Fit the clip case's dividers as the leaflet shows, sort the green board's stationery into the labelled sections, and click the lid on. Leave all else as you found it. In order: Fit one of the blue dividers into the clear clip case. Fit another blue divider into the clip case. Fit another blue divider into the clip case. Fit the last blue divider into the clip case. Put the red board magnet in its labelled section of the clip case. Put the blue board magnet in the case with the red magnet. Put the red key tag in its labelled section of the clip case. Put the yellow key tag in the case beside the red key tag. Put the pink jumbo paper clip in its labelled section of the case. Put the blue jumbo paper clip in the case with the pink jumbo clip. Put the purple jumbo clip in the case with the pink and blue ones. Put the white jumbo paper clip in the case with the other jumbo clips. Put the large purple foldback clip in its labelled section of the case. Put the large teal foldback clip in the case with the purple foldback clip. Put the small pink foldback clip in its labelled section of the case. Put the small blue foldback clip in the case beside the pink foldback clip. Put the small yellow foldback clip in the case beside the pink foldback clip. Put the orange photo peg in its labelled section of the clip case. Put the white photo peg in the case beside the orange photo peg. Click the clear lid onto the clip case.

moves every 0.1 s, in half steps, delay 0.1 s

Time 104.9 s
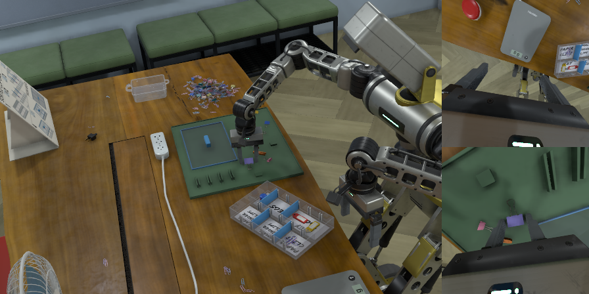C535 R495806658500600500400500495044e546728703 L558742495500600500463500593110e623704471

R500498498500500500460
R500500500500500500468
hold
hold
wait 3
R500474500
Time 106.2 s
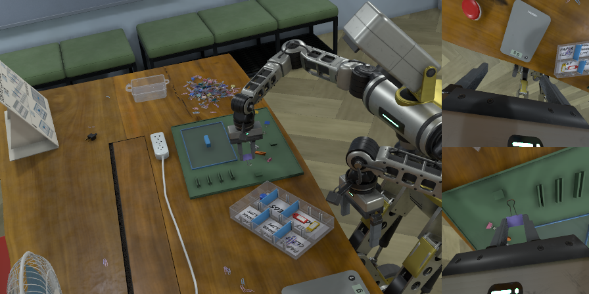C535 R494795646500600500402500482031e543726701 L558742496500600500463500593110e623704471

R489480393500466500500
R490486389500466500500
R490494389500468500500
R490500389498468500500
R489506391498468500500
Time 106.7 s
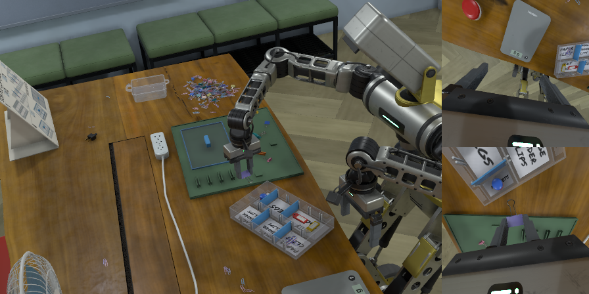C535 R490791613500600501414500449031e524722675 L558741495500600500463500593110e623705471

R489514395500468500500
R492518414500474502500
R495520439500482502500
R496512469498490500500
hold
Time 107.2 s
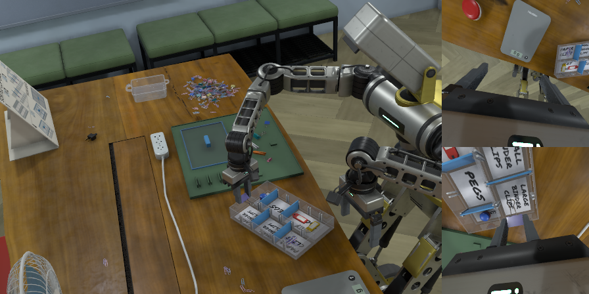C535 R488795593500600501427501432031e518725656 L558742495500600500463500593110e623705471

hold
hold
R498522502
R498542502e499512494
R500548502
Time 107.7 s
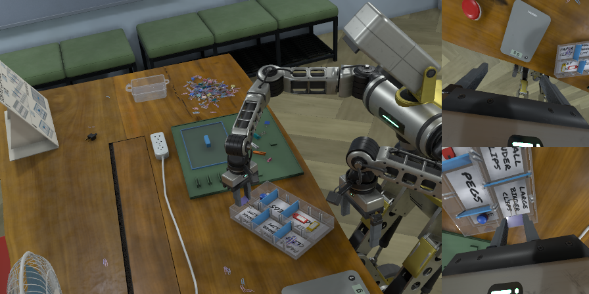C535 R488800593500600500427500432031e518727656 L558742496500600500463500593110e623705471

R500542502500500502500
R500532502
R500520500500500500510
R500510500500500500507
hold
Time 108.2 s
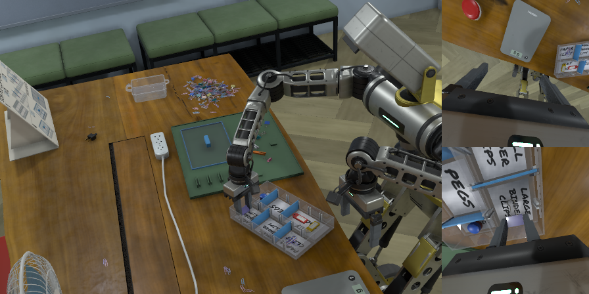C535 R488807593500600500427500432039e518730655 L558741495500600500463500593110e623705471

hold
hold
hold
R500482500
R500464500
R500450498
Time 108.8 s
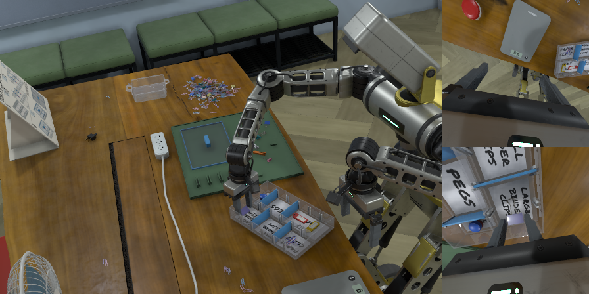C535 R488805593499600500427500432038e518729655 L558742495500600500463500593110e623705471

R501446504500502500500
R504460531500516500500
R508478560500530500503
R510488572500536500500
R512492572500536500500
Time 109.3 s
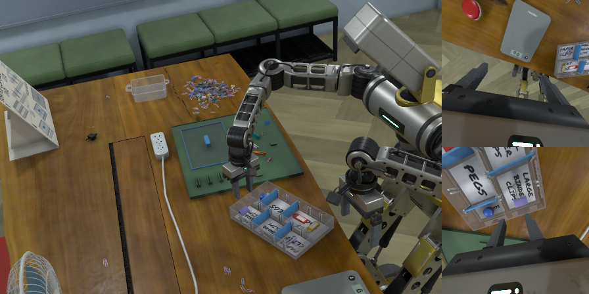C535 R489794602499600500417499444041e520724664 L558741496500600500463500593110e623705471

R512494572500536498500
R512496574500536498500
R512496574500536500500
R512496574500536500503e534492557
R512498574500534500500e538496558
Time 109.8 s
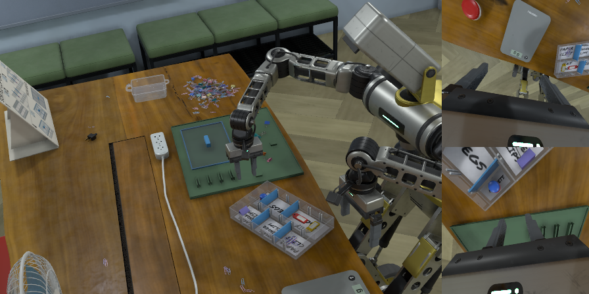C535 R492793623499600500403499476041e527723682 L558742496500600500463500593110e623705471

R512500572500534500500
R512500574502536498500
R510500574502536498500
R510500572500536500500
R512502574500536500500
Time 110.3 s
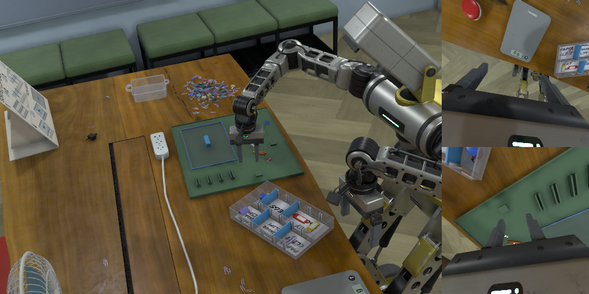C535 R496793643500600500401500510044e539724697 L558742495500600500463500593110e623704471

R512502574500536500500
R512502572500536500500
R510502572500534500500
R510504574500534500500
R512506574500536500500
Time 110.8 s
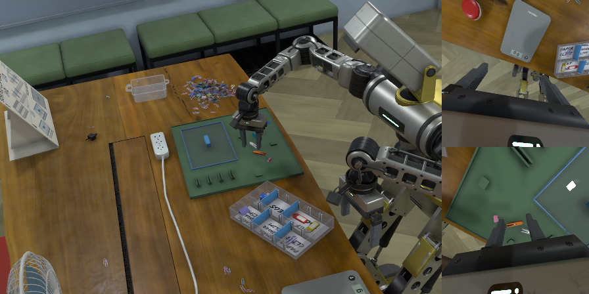C535 R499793664499600500410499543044e553727708 L558742495500600500463500593110e623704471

R512506574500536500500
R512506572502536500500e544514518
R512508572502536500500e542516514
R510510574500536500500e540514514
R510510572500534500500e535510511
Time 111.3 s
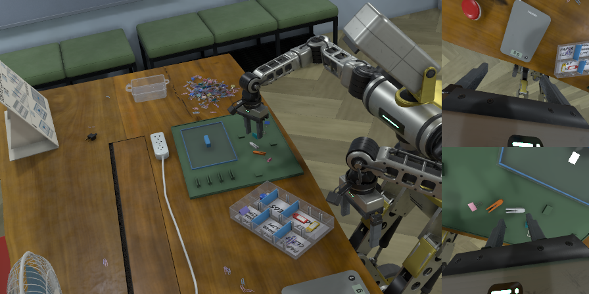C535 R502795684499600500430499572044e566731715 L558742496500600500463500593110e623705471

R509512562500530500500e529508508
R507510550500524500500
R506506529500514500500
hold
hold
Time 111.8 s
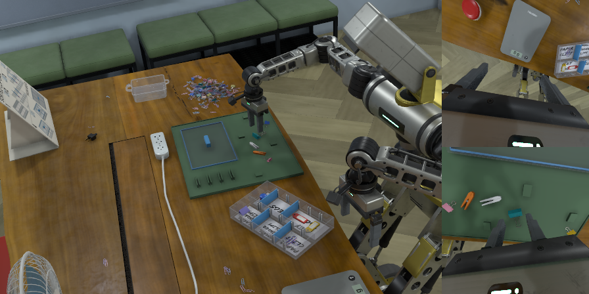C535 R504797697499600500448500585044e573733717 L558741496500600500463500593110e623705471

hold
R498518500500500498500
R498536500
R500542500500498498500
R500536500
R500520500
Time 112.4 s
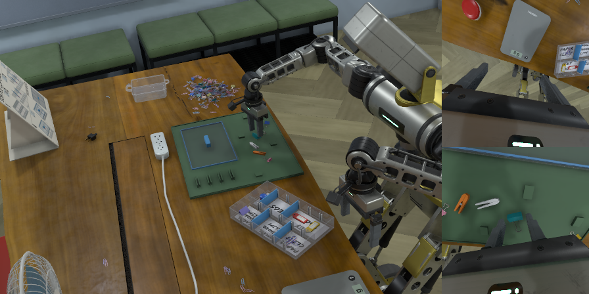C535 R504804697501600500447500585044e571732716 L558742496500600500463500593110e623705471

hold
hold
R500500500500500500460
R498500500500500500460
R500500500500500500469
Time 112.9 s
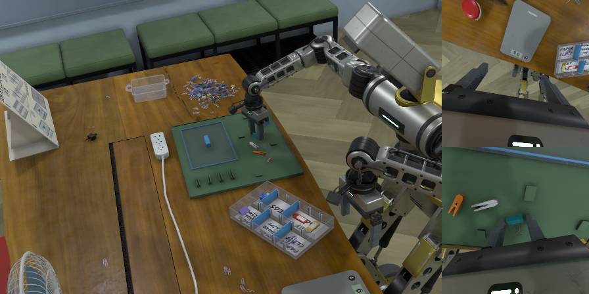C535 R504806697501600500447500585031e570732716 L558741495500600500463500593110e623705471

hold
R500500500
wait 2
R500474500
R499452492500502500500
R496454459500516500500
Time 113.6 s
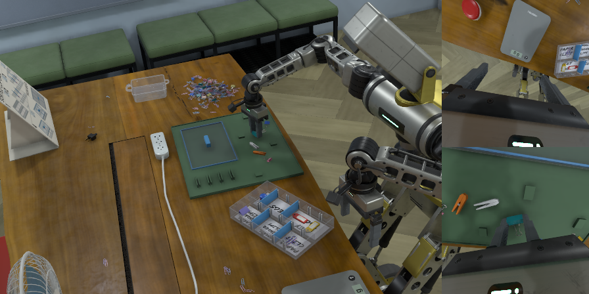C535 R504802697500600500447500585031e571732716 L558741496500600500463500593110e623705471

R491466424500530500500
R489474406502536500500
R490478400500536500500
R488482397500538500500
R489486395500538500500
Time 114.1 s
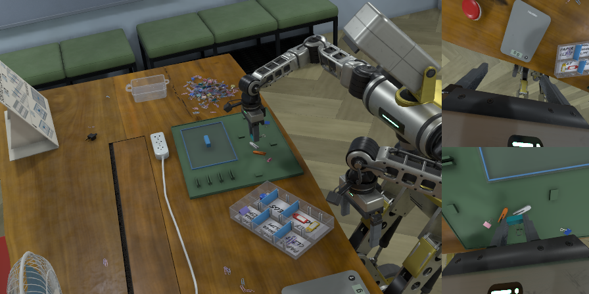C535 R501794674500600501474499597031e563730713 L558741496500600500463500593110e623705471

R489490395500538500500
R486490397498538500500e434480454
R489492395498538500500e431478448
R489494395500538500500e434476442
R489498395500538500500e435480434
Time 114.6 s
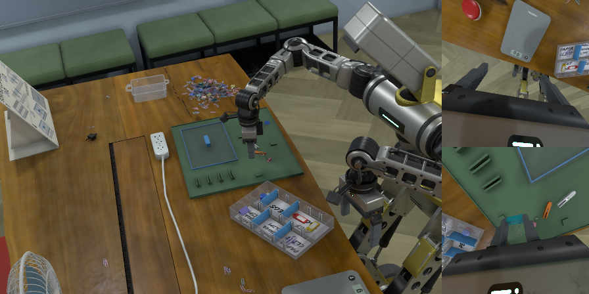C535 R498791645501600501510499600031e544725702 L558741496500600500463500593110e623704471

R486498397500538502500e439490431
R488500397500538502500e442492423
R488502397498538500500e447492418
R489504395498538500500
R489508395500538502500
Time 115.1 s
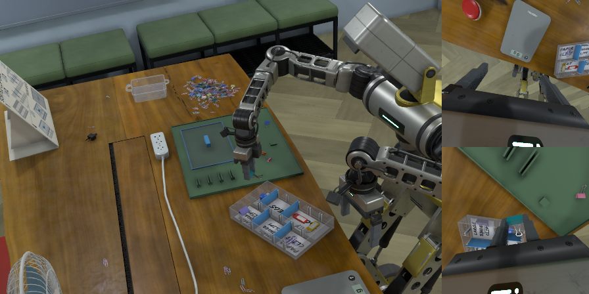C535 R495791616501600501545499589031e527721681 L558741495500600500463500593110e623705471

R488512397500538502500
R488514401500536500500
R492514418500530500500
R494514441500522502500
R496508469498512502500
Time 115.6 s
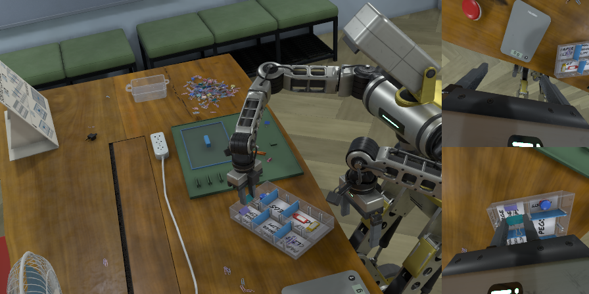C535 R492795590501600501571498570031e518723656 L558742495500600500463500593110e623705471

hold
hold
hold
R500518502
R500536502
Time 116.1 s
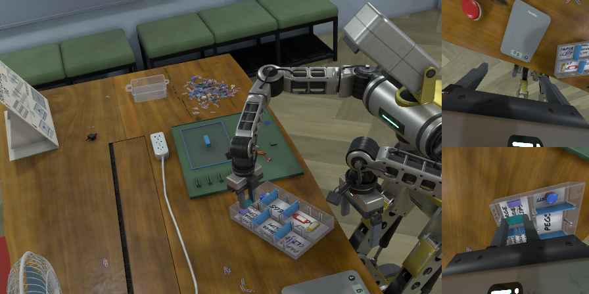C535 R492797588500600500573500568031e518724653 L558741495500600500463500593110e623705471

R502540500
R502536500
R500528500
R500520500500500500510
R500510500500500500507
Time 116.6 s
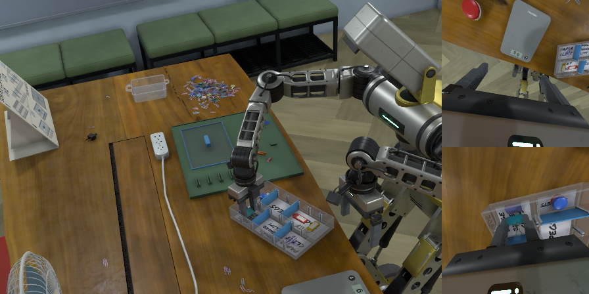C535 R492805588500600500573499568031e518728652 L558741496500600500463500593110e623705471

hold
hold
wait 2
R500484500
R500468500
R500454500e501468504
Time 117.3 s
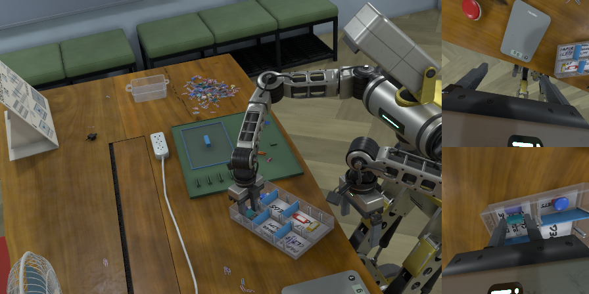C535 R492805588501600500573499568038e518728652 L558742495500600500463500593110e623705471

R503448508e503464510
R512458540500496500500e509478550
R521474576500494500496e517484581
R527484595500494500500
R531490597500492500500
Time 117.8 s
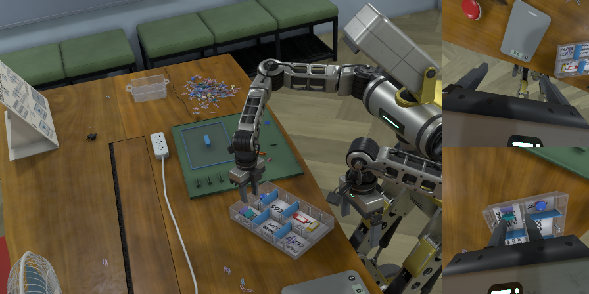C535 R494794597500600500572500570035e520721662 L558741495500600500463500593110e623705471

R531496597500492500500
R529500597500492498500
R529502597500492498500
R528504599502492500500
R530506599502492500500
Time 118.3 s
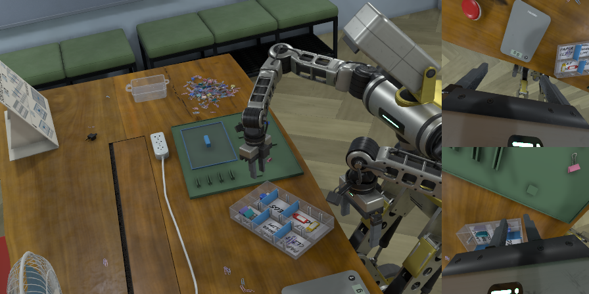C535 R503793624500600500566500575034e532722689 L558742495500600500463500593110e623705471

R531508597500494498500
R529512595500494498500
R527516591502492500500
R522518574502494500500
R515514553500496500500
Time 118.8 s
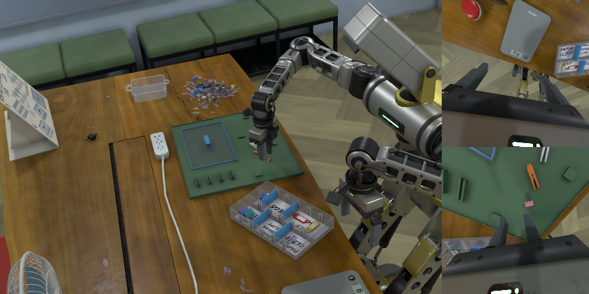C535 R511796653500600500560500580034e556729710 L558741496500600500463500593110e623705471

R508508527
hold
hold
hold
R500520500500500498500
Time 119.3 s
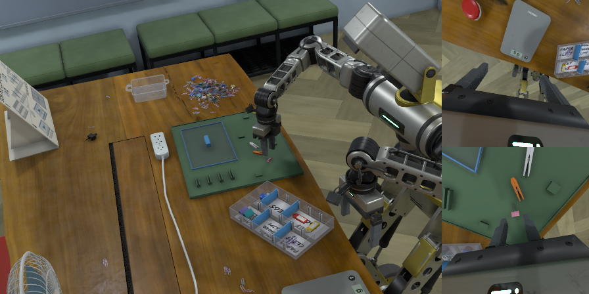C535 R513797658500600500559500581034e560729712 L558742495500600500463500593110e623705471

R502540498500498498500
R502542498
R500532500
R500518500
R500506500
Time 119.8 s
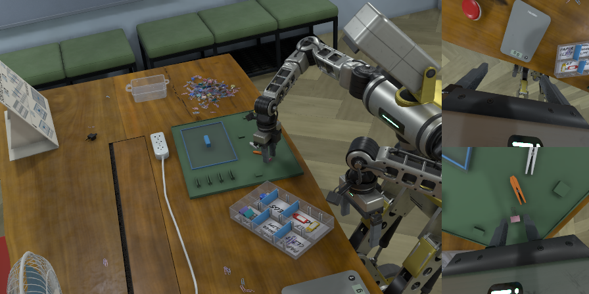C535 R513806658501600500558500581034e557730711 L558741496500600500463500593110e623705471

R500500500
R500500500500500500466
hold
hold
hold
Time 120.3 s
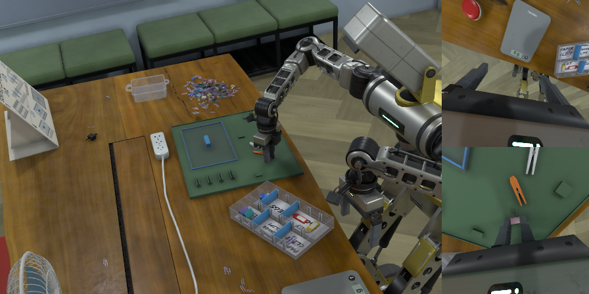C535 R513806658501600500558500581018e557730711 L558741496500600500463500593110e623705471

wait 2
R500474500
R499450494
R495450461500504500500
R494462426500506500500
R493470406502506500500e426474449
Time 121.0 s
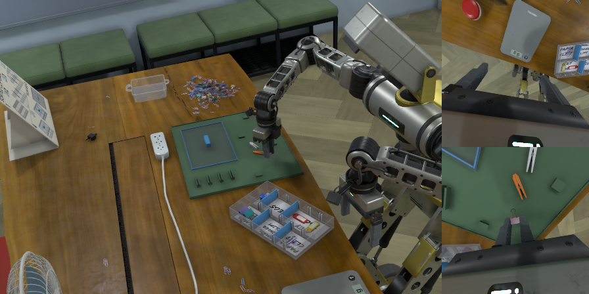C535 R513798654500600500560500580018e556729710 L558741496500600500463500593110e623705471

R492476398500506500500e418468436
R491480396500506500500
R490486398500508500500
R491490396498508500500
R493492396498506500500
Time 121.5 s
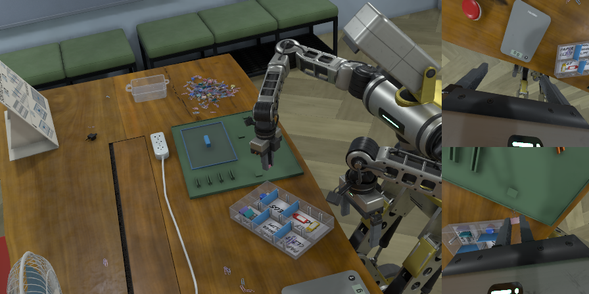C535 R510792624500600501565499576018e531721688 L558742496500600500463500593110e623705471

R493494396500506500500e449484408
R491498396498506500500e456484401
R491502396498506500500e464496402
R491504396498508502500
R493510396500508502500
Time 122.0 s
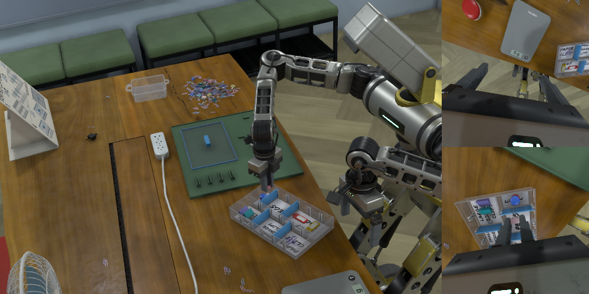C535 R508791597501600501569499572018e521719666 L558741496500600500463500593110e623705471

R492514400500506500500
R493518420500504500500
R494516445498504502500
R498510471
R499502492
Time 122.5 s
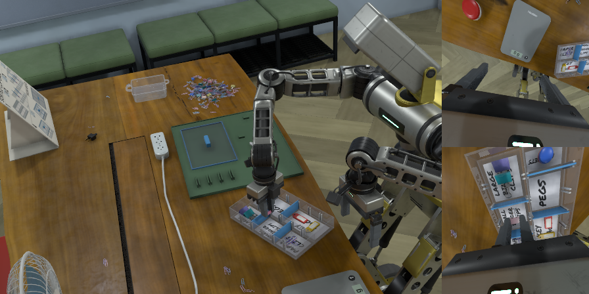C535 R506795574501600501573499568018e517722642 L558742495500600500463500593110e623705471

hold
hold
hold
R500522502
R498542502
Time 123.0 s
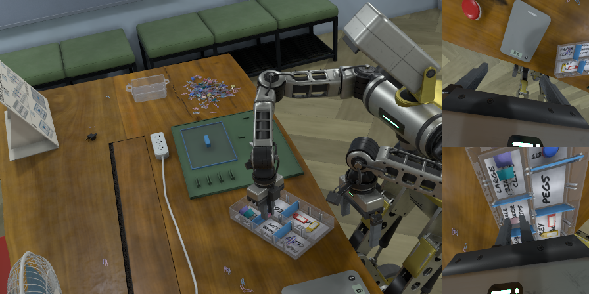C535 R506795572500600500573500568018e517723642 L558741496500600500463500593110e623705471

R500548500
R500542500
R500532502
R500520500500500500510
R500508500500500502507
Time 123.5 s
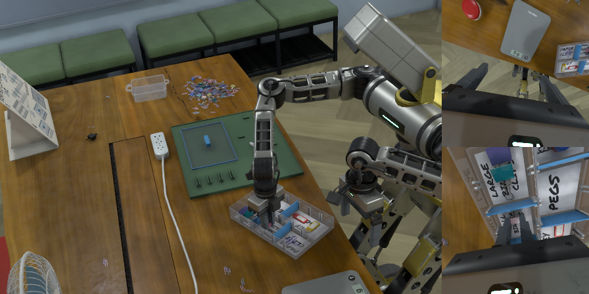C535 R506806573501600500573499568018e517729640 L558741496500600500463500593110e623705471

R500502500
hold
hold
hold
R500482500
R500464500
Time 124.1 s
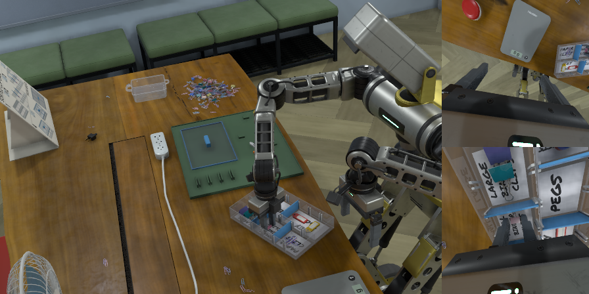C535 R506807573500600500573500568025e517729640 L558741495500600500463500593110e623705471

R500450500
R501446506
R502460543500508498500
R504478583500518498503e505474579
R505490604500522500500e512480601
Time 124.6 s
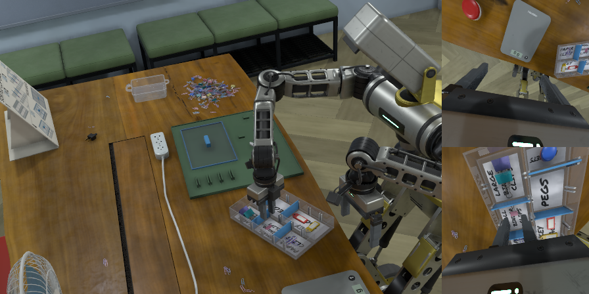C535 R506795576500600500575500566025e517723646 L558742495500600500463500593110e623705471

R507492604500522500500
R507494604500522498500
R507496606502522498500
R507496606502522500500
R505496606502522500503
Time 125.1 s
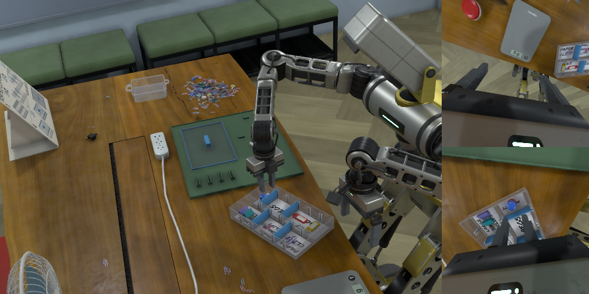C535 R508793606500600500587500549028e524720674 L558742496500600500463500593110e623705471

R505498606500522500500
R507500604500522500500
R507500604502522498500
R505500604502522498500
R505502606500522500500
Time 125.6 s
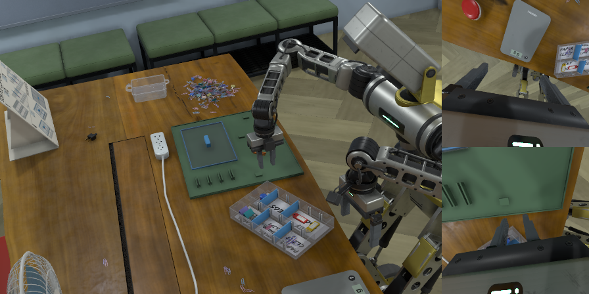C535 R510792635500600500596500529031e541724699 L558741496500600500463500593110e623705471

R507502606500522500500
R507502604502522500500
R505502604502522500500
R505502606500524500500e577526527
R505504606500524500500e572526522
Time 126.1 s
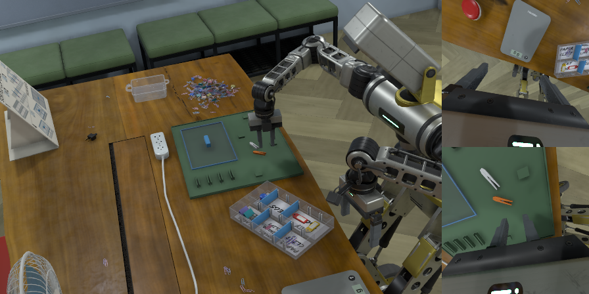C535 R512793664500600500600500508031e564730714 L558742495500600500463500593110e623705471

R505506604502522500500e563524515
R507506604502522498500e553522510
R507508604500522500500
R505508606500522500500
R505510604502522500500
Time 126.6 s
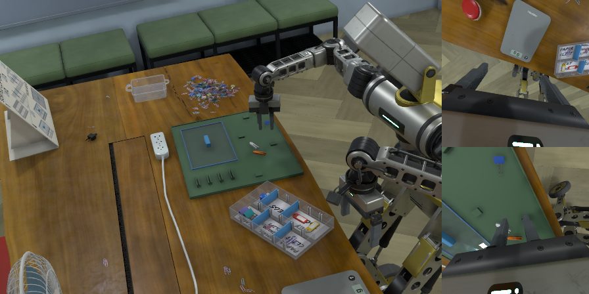C535 R514794694500600499599500486031e582737718 L558741495500600500463500593110e623705471

R506512598502520500500e522508501
R504510581502518500500e514508500
R504508559502514500500e504502501
R502504531e502500500
hold
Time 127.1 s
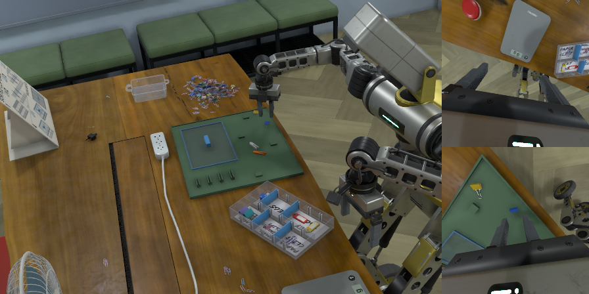C535 R515797718500600500595500468031e587738718 L558742496500600500463500593110e623705471

R500500500500500500500
hold
R500504500500500500494
R498522498500496500500
R499538496500492500500
R501540496
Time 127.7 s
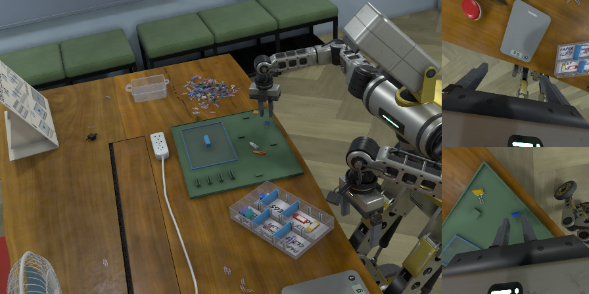C535 R515799719500600500595500469025e587738718 L558741495500600500463500593110e623705471

R500534500
R500520500
hold
hold
R500498500500500500475
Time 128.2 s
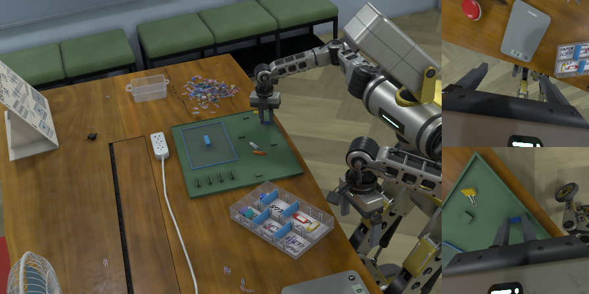C535 R515806718500600500596500471025e586737718 L558741496500600500463500593110e623705471

hold
R500500500
hold
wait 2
R500474500e508508499
R499452494500498500500
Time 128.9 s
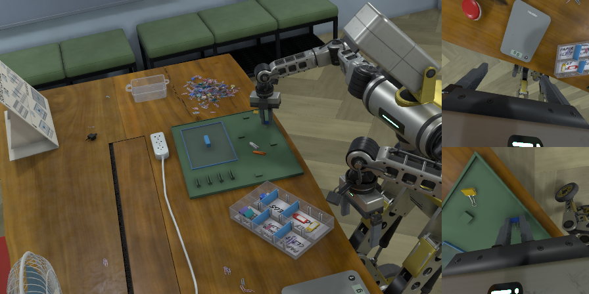C535 R515806718500600500596500471018e586737718 L558741495500600500463500593110e623705471

R500456460500492500500
R499470421500484500500
R496478400500480500500
R497482394498478498500e472496498
R497484393498478498500e464496497
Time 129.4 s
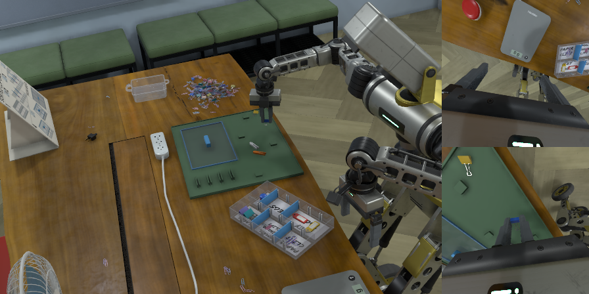C535 R515796700500600501599500483018e583737718 L558742495500600500463500593110e623705471

R497486393498478500500e454490493
R499488393500478500500
R497488393500480500500
R497492393498480500500
R497492393498478500500
